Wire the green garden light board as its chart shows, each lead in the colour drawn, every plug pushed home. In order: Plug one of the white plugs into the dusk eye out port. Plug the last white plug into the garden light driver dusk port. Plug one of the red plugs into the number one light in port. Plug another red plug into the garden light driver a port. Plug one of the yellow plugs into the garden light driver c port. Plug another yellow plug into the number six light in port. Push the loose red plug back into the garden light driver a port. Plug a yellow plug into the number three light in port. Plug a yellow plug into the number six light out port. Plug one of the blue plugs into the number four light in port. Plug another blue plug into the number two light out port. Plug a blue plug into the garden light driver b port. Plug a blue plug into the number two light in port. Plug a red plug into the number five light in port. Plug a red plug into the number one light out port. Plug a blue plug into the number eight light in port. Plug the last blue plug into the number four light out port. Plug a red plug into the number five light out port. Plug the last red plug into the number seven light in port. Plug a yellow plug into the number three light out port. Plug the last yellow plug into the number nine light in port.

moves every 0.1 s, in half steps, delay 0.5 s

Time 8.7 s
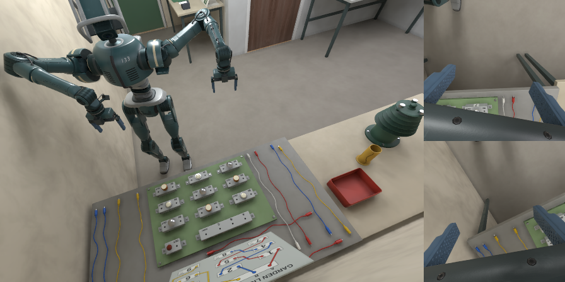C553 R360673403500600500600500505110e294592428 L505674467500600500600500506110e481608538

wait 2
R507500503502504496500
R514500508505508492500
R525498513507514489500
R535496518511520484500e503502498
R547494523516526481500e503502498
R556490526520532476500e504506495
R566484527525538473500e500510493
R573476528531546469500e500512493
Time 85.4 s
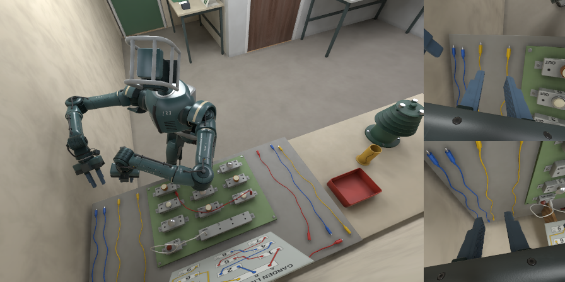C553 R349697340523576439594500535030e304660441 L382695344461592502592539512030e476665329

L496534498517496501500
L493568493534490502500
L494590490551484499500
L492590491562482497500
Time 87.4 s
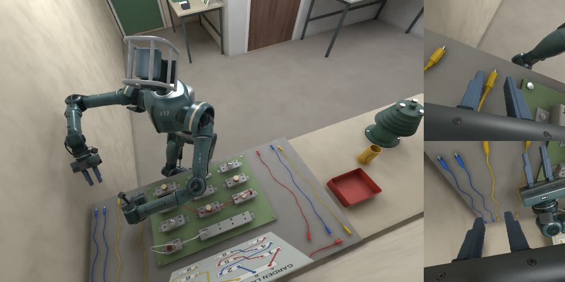C553 R347697341522576438594500534030e303659443 L377740342462566565586500551030e467698335

L500510500
hold
hold
L500502500
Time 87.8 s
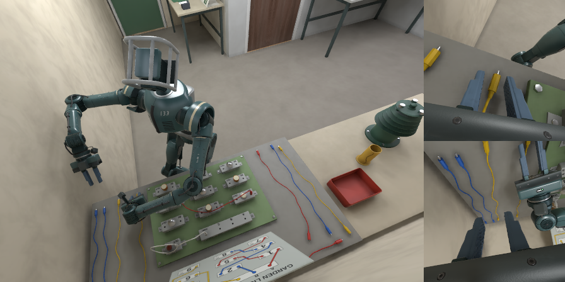C553 R347697341522576438594500534030e303659443 L374746344465566567588500547030e463700336

L500504500
L500506500
hold
hold
L500506500499500498470
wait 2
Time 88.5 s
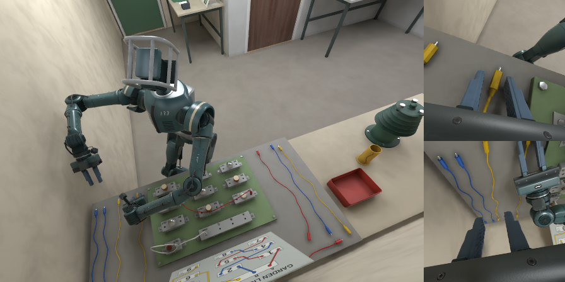C553 R347697341522576438594500534030e303659443 L374748344464565567588500547030e463702337

hold
hold
hold
L498484501
L498448501
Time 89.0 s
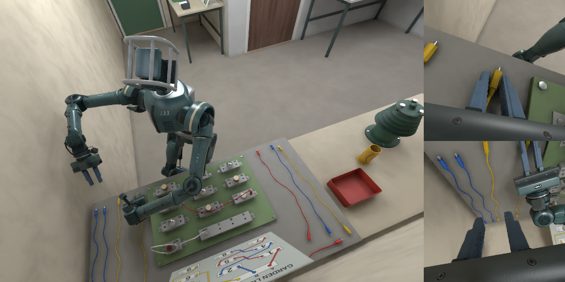C553 R347697341522576438594500534030e303660443 L375748344465566567588500547018e463701337

L498410501497498502500
L500390500493498504500e524452478
L497382502485498509500e526444477
L490382504476498515500e525442480
L485384507467496518500e524442483
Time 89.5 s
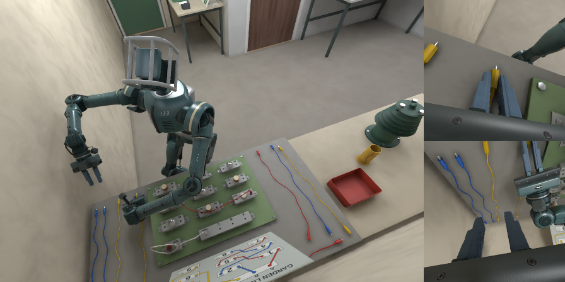C553 R347697341522576439594500534030e303660443 L374746344465566567588500547012e463701337

L484384508460494520500e518436484
L482386509456496520500e513430487
L482388509453496519500
L482390509450496519500
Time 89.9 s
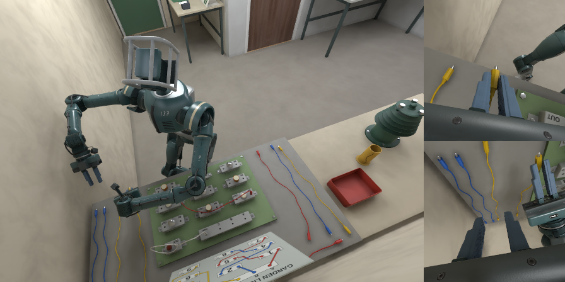C553 R347697341522576438594500534030e303659443 L374723344461570560587508548012e467692332

L482390509448496515500
L481388507447496514500
L481386507446496512500
R514510492500500500506 L482386504447496509500
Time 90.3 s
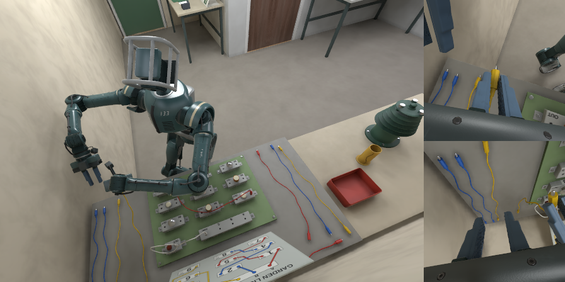C553 R347697341522576438594500534030e303660443 L370699346449578537583534544012e471679329

R539528479 L484384501447494505500e469402526
R562546467 L488386481448494504500e478408530
R577556457 L497394453452494502500e491426527
R584560450 L507416423458494500500e506454517
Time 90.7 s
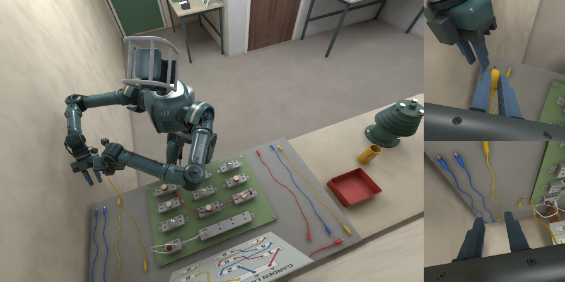C553 R347697341522576438594500534030e303660443 L367676347440579505577557530012e469663329

R588562448 L516444401462496500500e522478505
R587562451 L521466393471496499500
R580558455499498498500 L525480400483496499500
R572552460 L522488418
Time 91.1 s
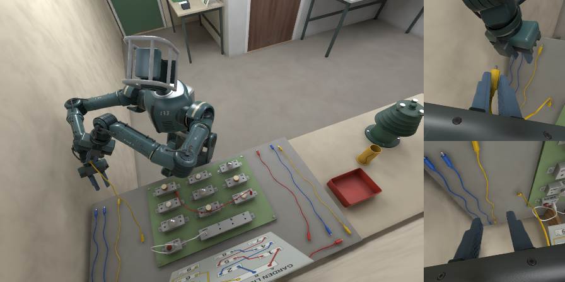C553 R356703336522576439594500534036e305661437 L364652345437573473574567509012e463643334

R559544466 L518492435
R544530475 L513496457
R519514488 L508498479
hold
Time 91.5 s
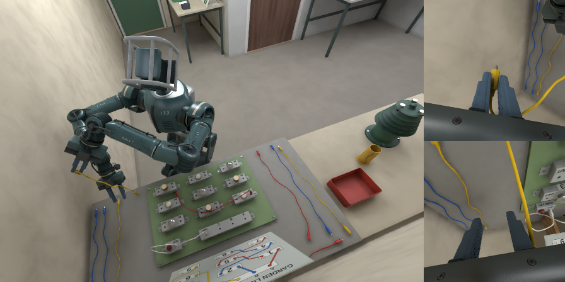C553 R374716326522576439594500534036e313665420 L367641325439565455575566495012e467638336

R498500501
hold
hold
hold
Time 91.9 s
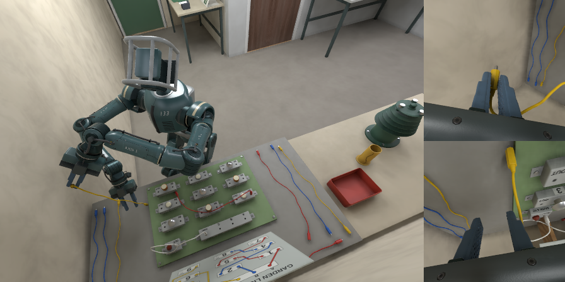C553 R385724319523576439594500535036e322671409 L371639313439565454575566495012e470640334

hold
R502500499
hold
hold
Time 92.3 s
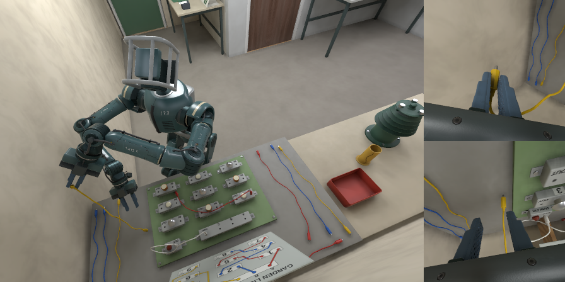C553 R385725319523575439594500535036e322672409 L371639313439564453575566495012e471640334

hold
R515526482493500497500e511518491 L501502502
R528552462486500492500e527544479 L501504502
R538570448480500487500
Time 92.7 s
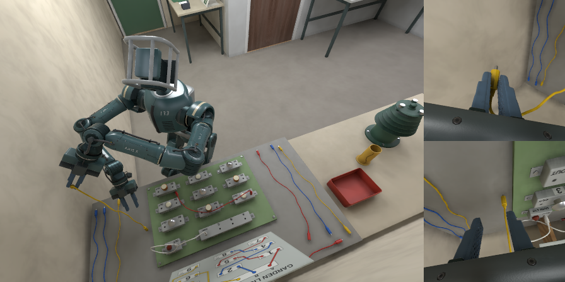C553 R385724319523575439594500535036e322672409 L371639313439564454575566495012e471640334

R541568444478500483500 L501504497
R537562446479500485500 L500504500
R531548451484500489500 L500504500
R525534456490502495500
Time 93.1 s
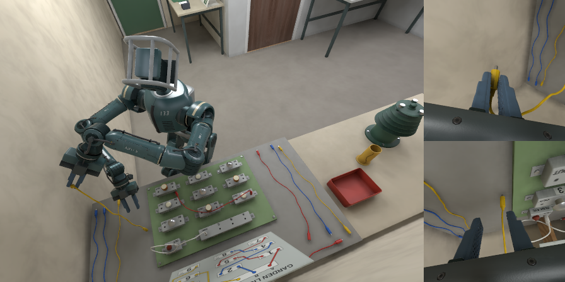C553 R387728317524573436594499535036e323673408 L371640314439564454575566494012e471640334

R517518463
R510508478497500499500
L500500500
hold
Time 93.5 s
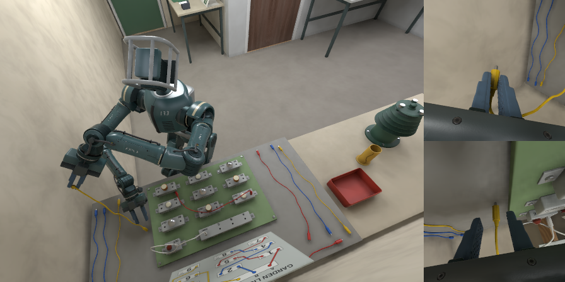C553 R395741306531561427593495535036e331688404 L371640313439564454575566495012e471641334

hold
R500500500508498490500
R499500498515498482464e501460486
R497498495511498484500
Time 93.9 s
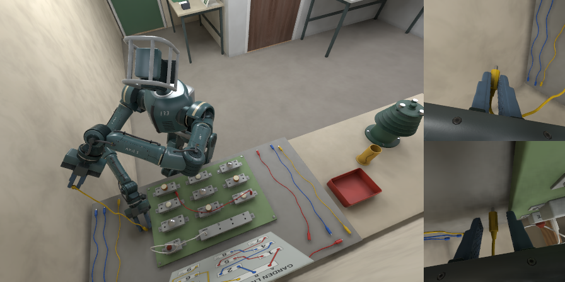C553 R398745300532558425593494535036e339693401 L371641313439564453575566495012e471641334

hold
R498500501
hold
hold
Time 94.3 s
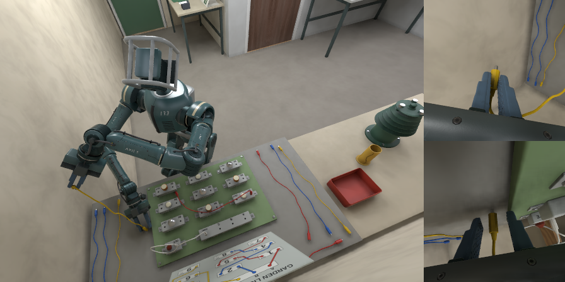C553 R398745300535559427593489536036e339692400 L371641313439564454575566495012e471641334

hold
hold
L504504500
L533520496501496497500
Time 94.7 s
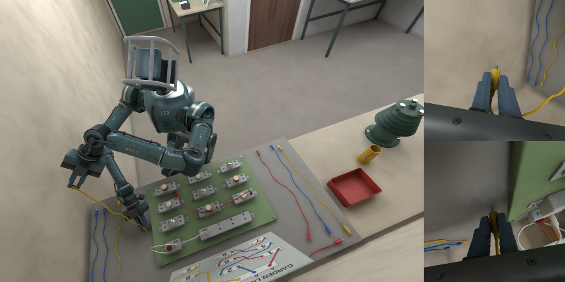C553 R397745299539559429592483536012e339688399 L371641313439564454575566495012e471641334

L567540491503492493500
L596556488506488487500e577520495
L609564487508484483500e583518501
L615566485507480481500
L617568484509478480500
L620570485511476479500
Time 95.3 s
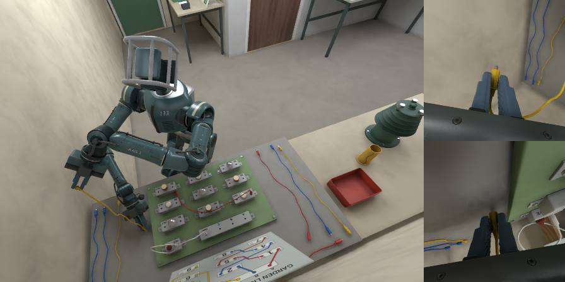C553 R397745299539559429592483536012e339688399 L375643313441565452576565496012e473642333

R500494500 L620570485510474478500
R500462500 L619570488509472476500e565520518
R500426500 L619568488508470474500e562520521
R500396500501500502500 L621566487508470474500e559522523
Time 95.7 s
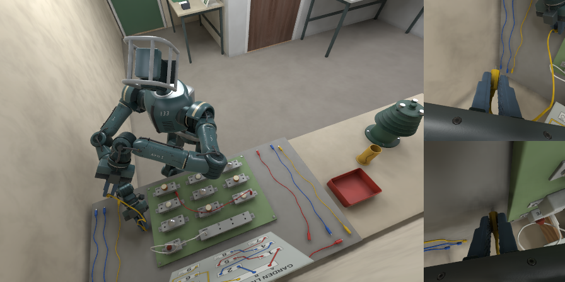C553 R397745299539559429592483536012e339688399 L398656310454573449582557508012e490646333

R501384502503500505500 L621566487508470474500e555524525
R507376507504500507500 L621566487506470475500
R517378516505500509500 L619566488506470475500
R540394534506500510500e506422499 L619564488504470476500
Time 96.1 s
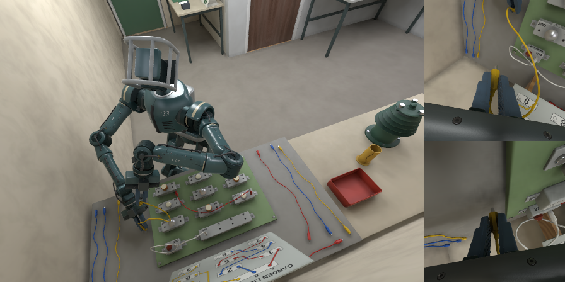C553 R397740299538559429592483536012e338686399 L423671307476582448586542527012e505652336

R566418553506500510500e515422498 L619564488501470476500
R584452571505500511500 L618564489501472476500
R593482579506500513500 L616568490501474478500
R597502581507500512500 L607576490500476481500
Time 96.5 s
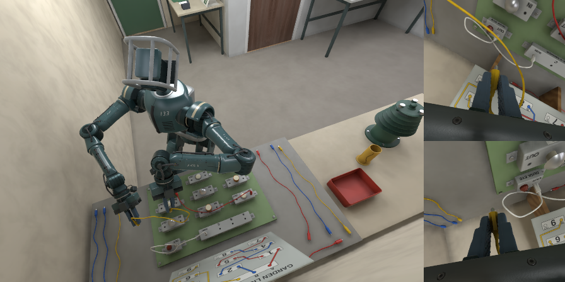C553 R398719300536562430592485535012e334672399 L445683304499586449585527545012e517657341

R596516579506500510500e555476478 L594586492500480481500
R585544572506498510500e555496475 L565594495499482484500
R569574559507498507500e554516474 L537598499500486488500
R541596536506500506500 L515590498500492493500
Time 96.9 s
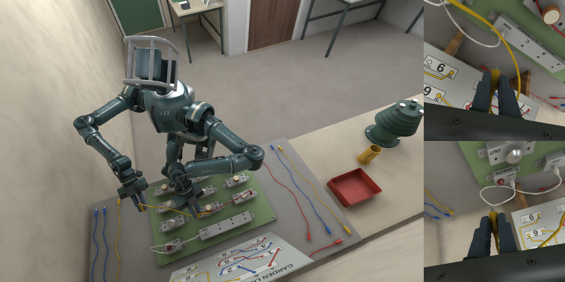C553 R412701312531567433593492535012e337657398 L473698301527585454576510565012e528663348

R517604516504500507500 L504576500500496496500
R502594503 L498544501
R501576502e512542493 L497516502
R501544502
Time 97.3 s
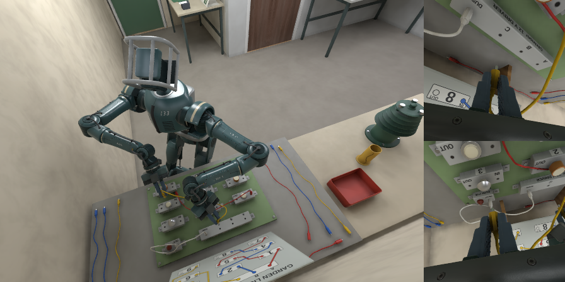C553 R429705326526572436594497534012e348653394 L489714300543581459567502574012e534668355

R500516500
R497502499502500499500
R498500501
hold
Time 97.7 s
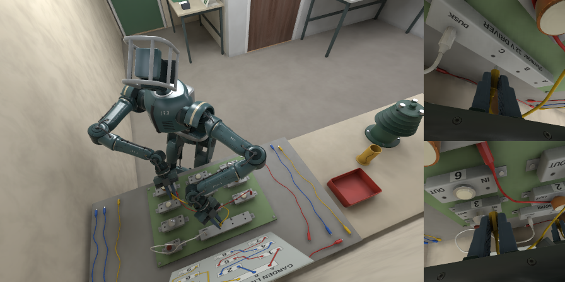C553 R434727331523575438594500535012e354662390 L491730300548578460564500577012e532671353

hold
hold
R501514490504500502500 L498512492497500495500
R500526481508500505500 L495524484494500490500
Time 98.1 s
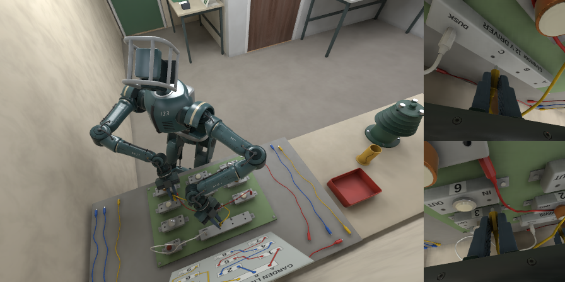C553 R434731331523575438594500535012e355665389 L491730300547579460564500577012e533671353

R501526486507500503500 L497526488
R500516496 L500516496
R498512501502500499500 L498510501
R498512501503500501500 L498510501501500502500
L498510501
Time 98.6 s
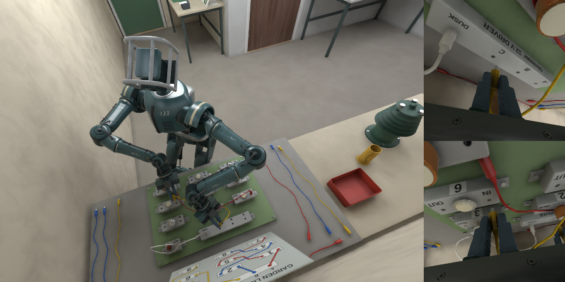C553 R435731331523576439594500535012e355666389 L491731299548578460564500577012e532671352

hold
R500506500
hold
hold
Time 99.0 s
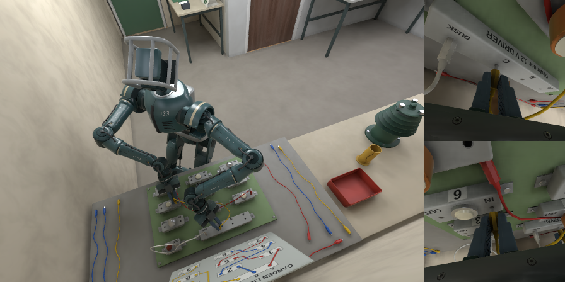C553 R435736329522578442594500535012e357668388 L491735298551575458564499577012e529672350

R500512500503500501500 L498512501504500502500e498494497
R498518501 L497518502505500504500
R499524503506500501500 L497522502
R499528503 L498526504506502506500
R499526503507500503500 L499526503
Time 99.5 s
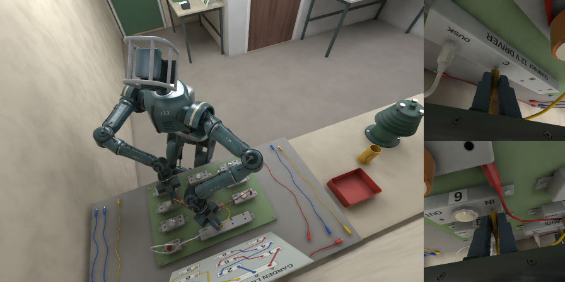C553 R434736329521579442594500535012e357668388 L491735298551575458564499577012e529673349

hold
hold
R500508500502500499500 L500506500503500501500
R502498499499500498500 L502498499501500497500
